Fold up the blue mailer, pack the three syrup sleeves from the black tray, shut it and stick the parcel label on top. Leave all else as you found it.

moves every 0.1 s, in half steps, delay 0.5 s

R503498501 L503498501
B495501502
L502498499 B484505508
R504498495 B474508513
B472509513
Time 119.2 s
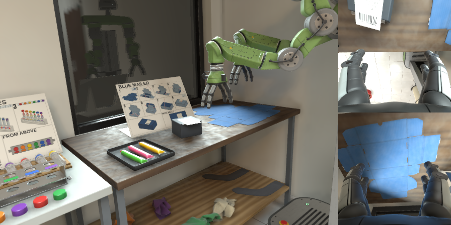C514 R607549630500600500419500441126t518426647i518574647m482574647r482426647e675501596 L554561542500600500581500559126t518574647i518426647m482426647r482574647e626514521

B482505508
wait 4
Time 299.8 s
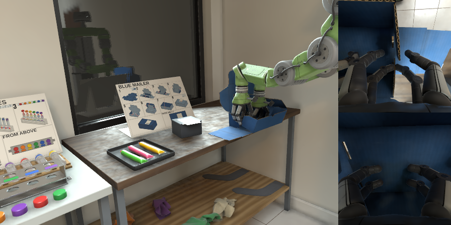C514 R618603589497600503418499443051t518467633i518534633m482534633r482466634e675526536 L588591563499600500417499444039t519527647i518471647m482494644r482507644e614525491

Rr500500501 L499504503
Rt500499501
Ri500512507 Lt500494497m500508497r500490496
Lt501491495m500512496r500486495
Rt500499501 Lt501488492m500513495r500485493
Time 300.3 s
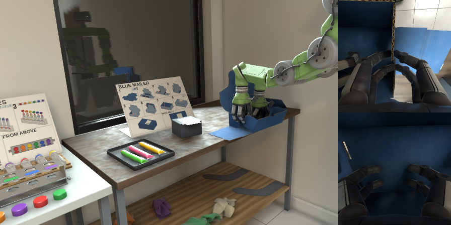C514 R618603589497600503418499443053t518465633i518534633m482534633r482466634e675526536 L588591563499600500417499444000t519504644i518488645m482494643r482507644e614525491

Ri500512507 Lt501486491m500514494r500484492
Rt500500501 Lt500485491m500516492
L498506501503500501500t499484491m500516491r500484491
L498510501511500507500
Rt500500501i500512507r500499502 L499514498520500514500
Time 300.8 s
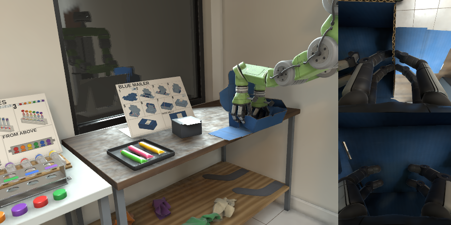C514 R618603589497600502418499443053t518465632i518534633m482534633r482466633e675526536 L588591563499600500417499444000t519504644i518490645m482494644r482508645e614525491

Rt500501501 L500516496526500517500
L499518494527500519500
Ri500512507 L499520494527500519500
Rr500498502 L499522494527500519500
L499524494527500519500
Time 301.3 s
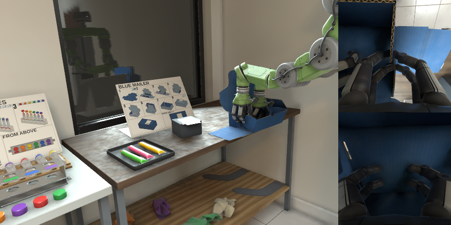C514 R618603589497600502418498443053t518466632i518535633m482534633r482466633e675526536 L588591563496600505417499444000t518500643i518486646m482494643r482508644e615527489

Rt500501501 L498524492525502520500
Rr500497502 L499524494524502518500
L499522494521500516500
L500520496516500512500
Rt500502500 L499518498509500508500
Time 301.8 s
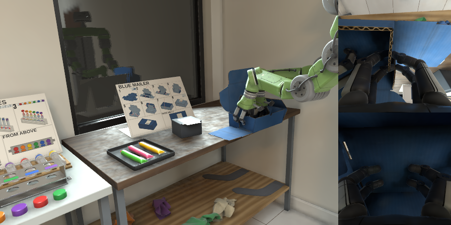C514 R618603589497600502418498443053t518466632i518535633m482534633r482467633e675526536 L588593562480593530418500443000t517498641i518484647m482494643r482508644e622537472

L499514498
Rr500496502
hold
hold
L500510500
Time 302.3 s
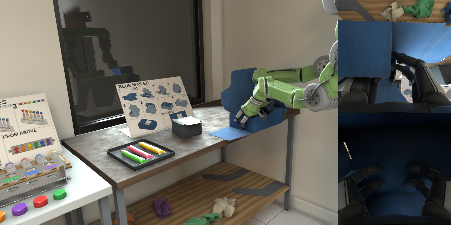C514 R618603589497600502418499443053t518466632i518535633m482534633r482467633e675526536 L587595562468582547417500444000t517498641i518484647m482494643r482508644e627543459

L498508501497500499500
Rr500496503 L498506501
L498504501497500499500
Rt500499500 L499504503
Ri500513507
hold
Rt500499501
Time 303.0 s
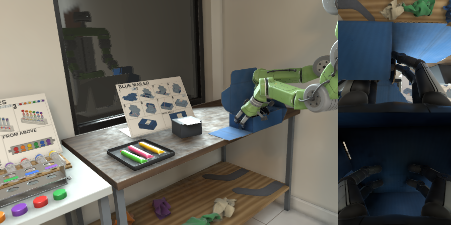C514 R618603589496600502418498443051t518467632i518534633m482534633r482466633e675526536 L587595562468582547417500444000t517498641i518484647m482494643r482508644e627544458

hold
Rt500499502 L499502503497500499500
L499498503
Rt500498502 L499498503
Ri500514507 L498500504500500500500
hold
Rt500497503
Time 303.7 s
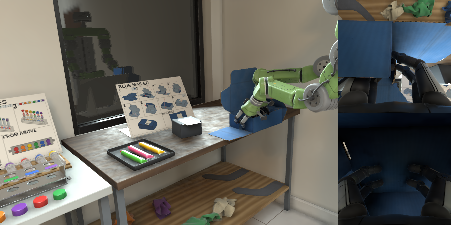C514 R618603589496600502418498443051t518467632i518534633m482534633r482466633e675526536 L587595562468582547417500444000t518498641i518484647m482494643r482508644e627543459

hold
hold
R507526492t500492506i500520511m500505507r500489509
R502512492t500492507i500520512r500488511
R500500493t500494505i500519511m500504506r500486510
R500488496t500500501r500487506
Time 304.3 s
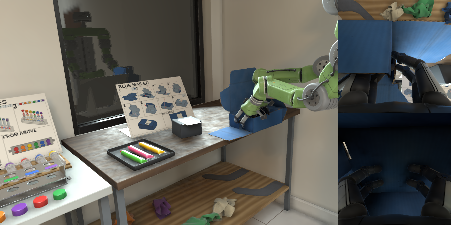C514 R618603589497600502418499443051t519467633i518534633m482534633r482466634e675526536 L587595562469583546417500444000t518498641i518484647m482494643r482508644e627543460

R501458495501502502500t500502501i500517503r500490503
R503420494501502506500t500501501i500510500r500501499
R508394493501500509500i500494497r500507496
R513392495498500508500t500499501i500488496r500508496 L504500495
R524400502495498512500r500505497
R538410515493498516500i500494498
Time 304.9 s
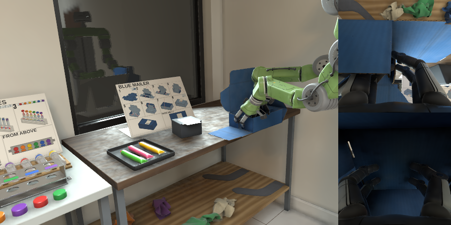C514 R618600589498600502418499443067t519460639i518543645m482539641r482455645e675525536 L587595562469583546417500444000t518498641i518484647m482494643r482508644e627543459

R560428528488498523500
R574446541484498528500
R584472546482496533500
R582494547483496535500
R577510546485496534500
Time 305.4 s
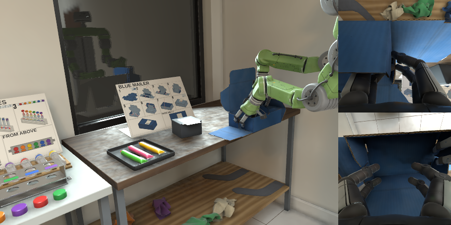C514 R620576588490599501418493443065t519461641i518542642m482539641r482460641e680520533 L587594562469583546417500444000t518498641i518484647m482494643r482508644e627543459

R571520543485496534500
R560538537484496532500
R549556529483494531500
R531562517485496527500
R516556507489498520500
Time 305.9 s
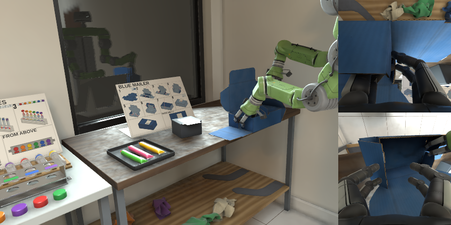C514 R637565598465593488425464444064t519461641i518540641m482539641r482461641e693517536 L587595563469583546417500444000t518498641i518484647m482494643r482508644e627543459

R506538499494498513500
R501518497
hold
R499500498500500500500
hold
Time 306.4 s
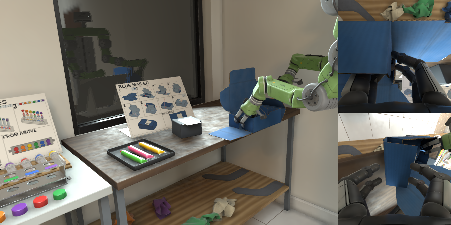C514 R651575606441576473442437449064t519461641i518540641m482539641r482461641e701520548 L587595563469583546417500444000t518498641i518484647m482494643r482508644e627543459

hold
R501498497
hold
R493504500498498501500
R481516504498496504500
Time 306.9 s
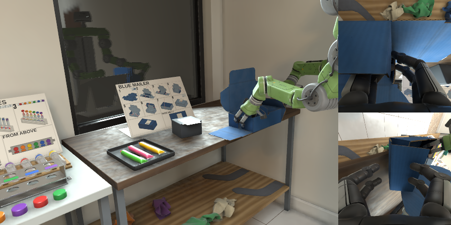C514 R651581607437571470447431450064t519461641i518540641m482539641r482461641e702521550 L587595563469583546417500444000t518498641i518484647m482494643r482508644e627543459

R474522499495494507500
R472520488495496507500
R470510480497498506500
R469502474498500504500i500499500 L499500498
R468496472i500499499
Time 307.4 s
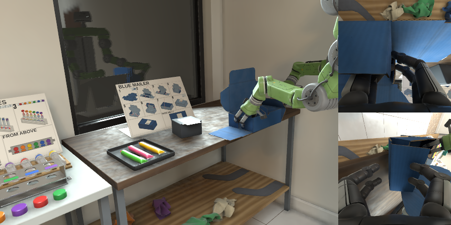C514 R650581607436570468448431450064t519461641i518540641m482539641r482461641e702521551 L587595563469583546417500444000t518498641i518484647m482494643r482508644e627543459

R467494475499500498500
R469492478500500496500
R473490481499502494500
R477492483499502491500
R481494488503500489500
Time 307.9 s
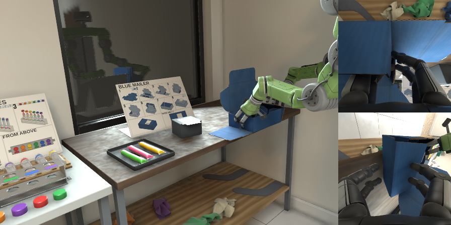C514 R643585603434566464453426452063t519461641i518540641m482539641r482461641e699522553 L587595563469583546417500444000t518498641i518484647m482494643r482508644e627543459

R485498490505500485500
R488502491508502482500
R491502492507502484500i500500501
hold
hold
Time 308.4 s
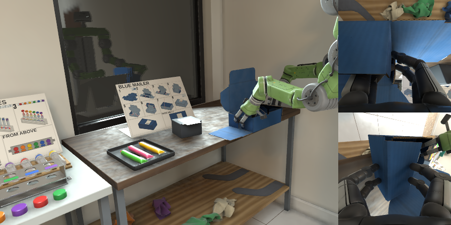C514 R636583599437569464448429453063t519460641i518539640m482539641r482460641e696523549 L587595563469583546417500444000t518498641i518484647m482494643r482508644e627543459

hold
hold
hold
R500498496
R501496495
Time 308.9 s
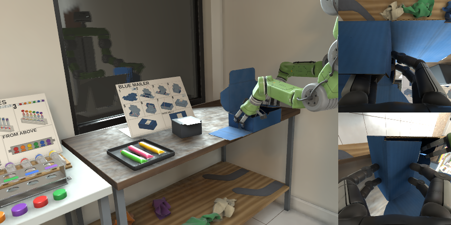C514 R634584598445577468440437450063t519460641i518540641m482539641r482460641e694523546 L587595563469583546417500444000t518498641i518484647m482494643r482508644e627543459

hold
R501498497
hold
R499500498501500497500i500498497m500498497r500502497
R495508499506502487500i500495493m500495493r500505493
R491518496514502476500r500505493
R488526495519502468500i500501500m500496493r500505493
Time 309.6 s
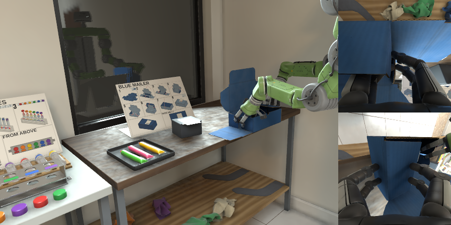C514 R634583597445577468440437450063t519460641i518539641m482539641r482460641e694523545 L587595563469583546417500444000t518498641i518484647m482494643r482508644e627543459

R491530496522502466500m500496496r500499502
R495534499523504468500i500502503m500496497
R497536499523504471500m500496499
R500536500522502474500m500500499
R501532502520502475500t500508496i500491499m500496499r500508498
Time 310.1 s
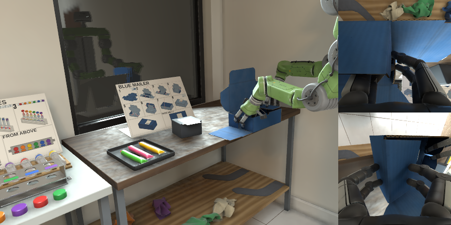C514 R633586597454585474433448447059t519460641i518535635m482534634r482465634e693523544 L587595563469583546417500444000t518498641i518484647m482494643r482508644e627543459

R503530501517502477500i500492498m500496499r500508497
R503526501516502479500t500507496i500492498m500495499r500508497
R503520501513502483500t500502497i500496498r500504497
R503512501511500487500t500502497i500496497m500496499r500503497
R503506501507500492500r500503497
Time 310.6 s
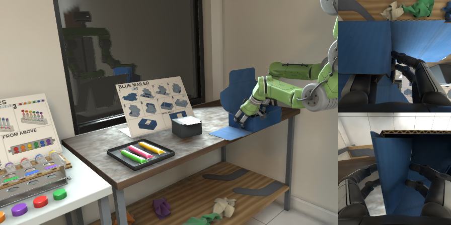C514 R633596598479597493422478441061t519461641i518538638m482530631r482463637e688526538 L587595563469583546417500444000t518498641i518484647m482494643r482508644e627543459

R503504501503500494500t500503496i500496495m500495499r500504496
Rt500504495i500496494m500495499r500504496
R503498501502500499500t500505495i500495495m500493499r500506497
R504498500t500507497i500493497m500491499r500509498
R505498501i500494498m500491498r500509498
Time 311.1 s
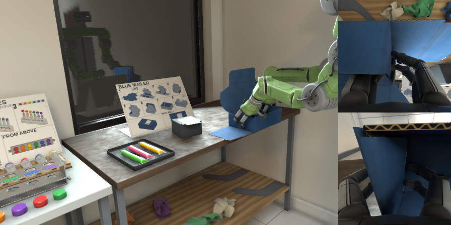C514 R634601599494600504419498441043t519469635i518528635m482525629r482473632e684528536 L587595563469583546417500444000t518497641i518484647m482494643r482508644e627543459

R505498501t500506499i500493498m500491497r500509497
R506498503t500505499i500493498m500490496r500509497
R506498503t500506499i500493498m500489496r500509497
Rt500506499i500493498m500488496r500510498
R504496502i500493498m500489495r500509498
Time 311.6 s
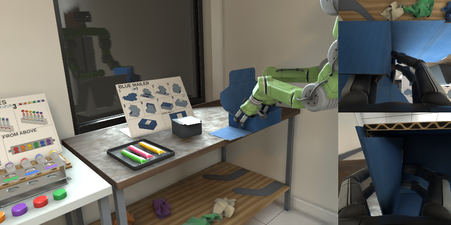C514 R635602600496600505419500441028t518477629i518521628m482519629r482478629e684528536 L587595563469583546417500444000t518498641i518484647m482494643r482508644e627543459

Ri500493497m500488494r500510497
R503498501t500503498i500493496m500488492
Ri500492496m500487492r500510497
R502500499t500503498i500492495m500487491r500510496
R501502497t500503499i500492495m500487491r500510496
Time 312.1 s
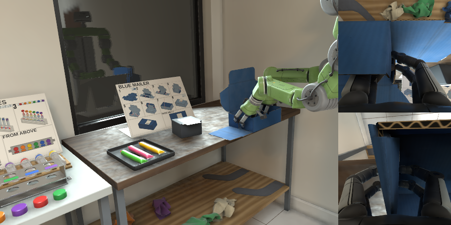C514 R636602601496600505419500441015t518484628i518515627m482514630r482484627e684528536 L587595563469583546417500444000t518498641i518484647m482494643r482508644e627543459

Rt500503499i500492495m500486490r500511495
Rt500503499i500491495r500512495
Rt500504499m500486490
Ri500490494m500485489r500513495
Rr500513494
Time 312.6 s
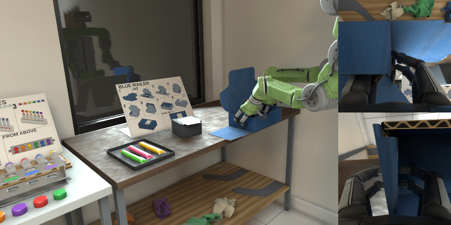C514 R636602601496600506419500441011t518486627i518513627m482512629r482486627e684528536 L587595563469583546417500444000t518498641i518484647m482494643r482508644e627543459

Rt500504498i500489493m500484488r500513494
Rt500504498m500484487r500514493
Ri500490493
Rt500503500i500493495m500488491r500510496
Rt500501500i500497499m500496498r500504499
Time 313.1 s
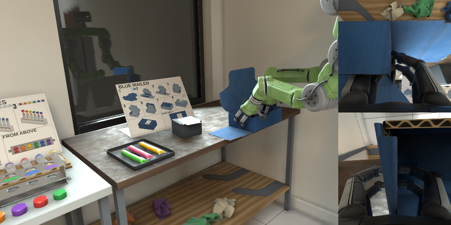C514 R636603601496600506419500441008t518487627i518511627m482511629r482487626e684528536 L587595563469583546417500444000t518498641i518484647m482494643r482508644e627543459

Rt500499500i500501500m500501500r500500501
Rt500498500r500499500
Rt500498500i500502500m500502500r500498500
R502498499t500498500i500502499m500502499r500498499
Rt500495501i500505500m500506500r500495501
Rt500493502i500508501m500509500r500492502
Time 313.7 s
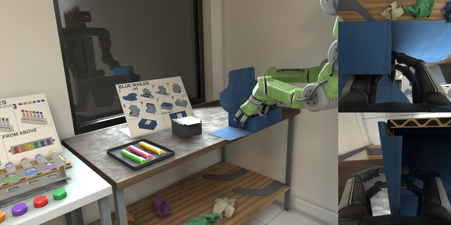C514 R636603601496600506419500441006t518488626i518510627m482509629r482488626e684528536 L587595563469583546417500444000t518498641i518484647m482494643r482508644e627543459

Rt500494503i500509503m500510501r500491504
Rt500498502i500508503r500496503
Rt500500502i500506503m500502501r500500502
R500496500i500503502m500499501r500502501
R498492501t500500501i500501502
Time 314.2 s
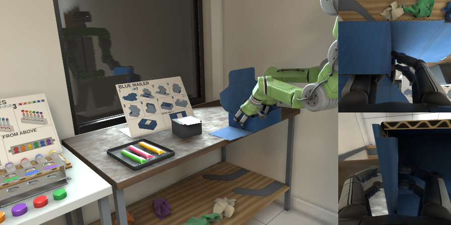C514 R636603601496600505419500441016t518483627i518515627m482515629r482484626e684528536 L587595563469583546417500444000t518497641i518484647m482494643r482508644e627543459

R497492499i500497500m500497500
R497492499i500496499
R498492497
R498490497
Rm500498499
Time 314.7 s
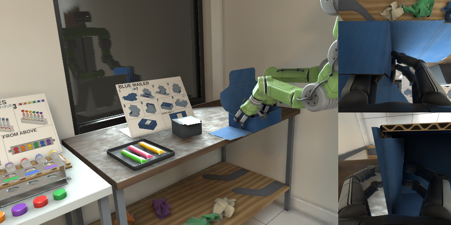C514 R636602601496600505419500441030t519479630i518525631m482523631r482479630e684528536 L587595563469583546417500444000t518497641i518484647m482494643r482508644e627543459

hold
hold
R500496500t500504500i500495500m500499500r500505500
R502492499
R502492499t500504500i500500499m500499500r500505500
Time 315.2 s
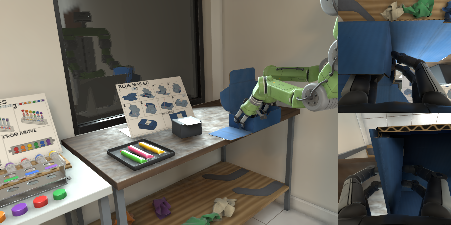C514 R635600601496600506419500441027t519479631i518522631m482521631r482479630e684527536 L587595563469583546417500444000t518497641i518484647m482494643r482508644e627543459

R502492499t500502498i500494497m500494498r500505498
R502494499t500509494i500483490m500483491r500515491
R502496499t500515489i500473483m500474483r500524483
R502500499t500516489i500476484m500477484r500524482
R502500499t500511494i500483489m500483489r500520488
R502498499t500510495
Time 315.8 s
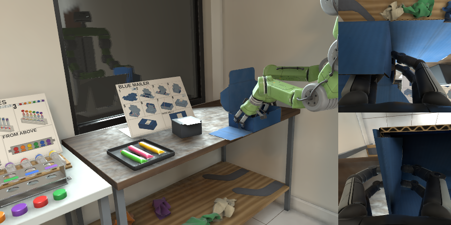C514 R635599601496600506419500441022t519482631i518520631m482520631r482483631e684527536 L587595563469583546417500444000t518497641i518484647m482494643r482508644e627543459

Rm500483489r500519488
Ri500482488
Rm500482488
R499500498
R501502497
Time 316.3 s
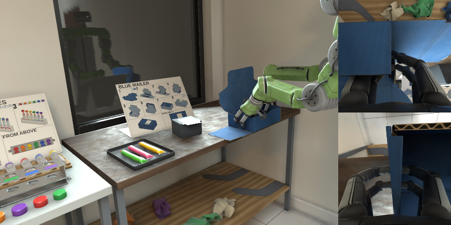C514 R636599601496600505419500441005t519489627i518511627m482511627r482489627e684527537 L587595563469583546417500444000t518498641i518484647m482494643r482508644e627543459

hold
R502500499
hold
hold
R499498498
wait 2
R501504497
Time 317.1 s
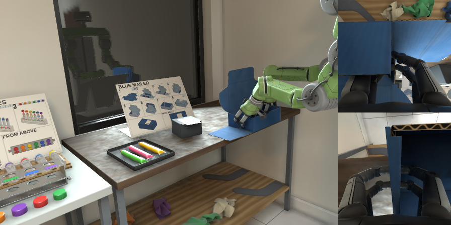C514 R636600601496600505419500441005t519489627i518511627m482511627r482489627e684527536 L587595563469583546417500444000t518498641i518484647m482494643r482508644e627543459

R502510496
R504512495
R506512494
R506516494
R508522493
R509526492
R511530491t500509494i500482488m500482487r500519487
hold
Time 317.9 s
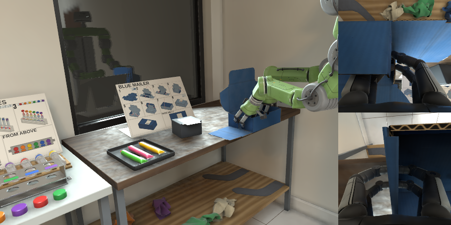C514 R636601601496600506419500441005t519489627i518510627m482511627r482489627e685528536 L587595563469583546417500444000t518498641i518484647m482494643r482508644e627543459

R510530490
hold
hold
R513534490
R515540489
